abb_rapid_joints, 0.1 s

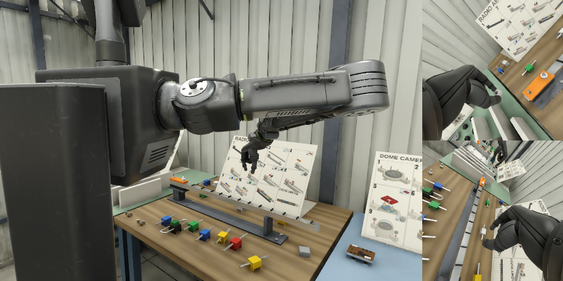R joints 132 79 -146 128 -89 38 173, 415 -253 210, -1 0 -100, 64 77 0, 14, tips 13 21 105, 13 58 105, 6 36 62, -8 34 55, -18 33 50. L joints 98 50 -111 104 70 -40 35, 563 156 201, 0 0 -100, -86 51 0, 4, tips 13 -28 105, 13 -51 106, 5 -37 58, -8 -35 52, -18 -33 47. Torso joints 831. Base. Camera -401 -423 454, 92 35 -17, 35 -94 -1
T_ROB_R: MoveAbsJ [132.2,79.3,-146.3,128.0,-88.7,37.6,172.7], vmax, fine, tool0;
T_ROB_R: g_MoveTo 13.8;
T_ROB_R: Set_thumb [12.8,20.7,104.7];
T_ROB_R: Set_index [12.6,57.9,105.2];
T_ROB_R: Set_middle [5.7,36.3,61.7];
T_ROB_R: Set_ring [-8.0,33.9,55.0];
T_ROB_R: Set_little [-18.0,32.7,50.0];
T_ROB_L: MoveAbsJ [97.8,50.2,-111.5,104.3,70.3,-40.4,34.5], vmax, fine, tool0;
T_ROB_L: g_MoveTo 3.7;
T_ROB_L: Set_thumb [12.5,-27.5,104.6];
T_ROB_L: Set_index [12.9,-51.0,106.0];
T_ROB_L: Set_middle [5.4,-36.6,58.2];
T_ROB_L: Set_ring [-8.2,-34.6,51.5];
T_ROB_L: Set_little [-18.2,-33.0,47.1];
Set_torso [831.5];
Set_base [0.0,0.0,0.0];

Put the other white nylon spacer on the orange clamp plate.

T_ROB_R: MoveAbsJ [132.2,78.9,-146.2,128.2,-89.1,37.4,173.3], vmax, fine, tool0;
T_ROB_R: g_MoveTo 14.0;
T_ROB_R: Set_thumb [12.7,20.9,104.7];
T_ROB_R: Set_index [12.4,58.2,105.8];
T_ROB_R: Set_middle [5.7,36.4,61.9];
T_ROB_R: Set_ring [-8.1,34.0,54.5];
T_ROB_R: Set_little [-17.9,32.7,50.1];
T_ROB_L: MoveAbsJ [97.8,50.4,-111.5,104.2,70.5,-40.2,34.1], vmax, fine, tool0;
T_ROB_L: g_MoveTo 0.0;
T_ROB_L: Set_thumb [12.8,-32.8,103.1];
T_ROB_L: Set_index [14.2,-45.6,104.0];
T_ROB_L: Set_middle [5.3,-36.5,58.9];
T_ROB_L: Set_ring [-8.2,-34.7,51.3];
T_ROB_L: Set_little [-18.1,-33.0,47.1];
Set_base [-17.6,38.0,-5.2];
